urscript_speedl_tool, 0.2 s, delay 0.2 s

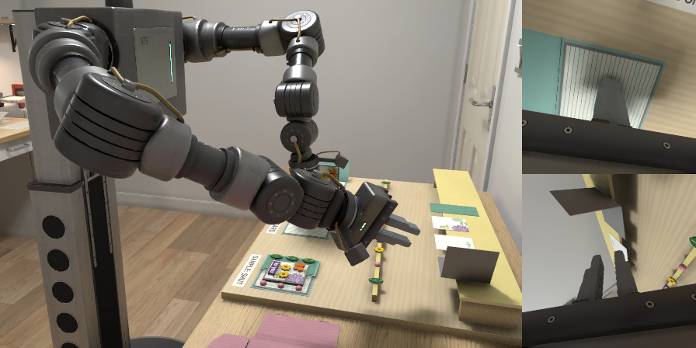R 248 341 743, 87 41 28, -46 88 12, 16. L 123 443 1042, 17 98 -4, -28 1 -96, 0. Base. Camera 474, 0 30 95, 100 0 0

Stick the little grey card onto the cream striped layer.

speedl(in_tool([0.010, 0.031, 0.071, 0.01, -0.02, 0.04]), a=5) # right
rq_move(218) # right
speedl(in_tool([0.008, 0.000, -0.044, 0.00, 0.00, 0.00]), a=5) # left
rq_move(255) # left
set_base([0.000, 0.000, 0.00])
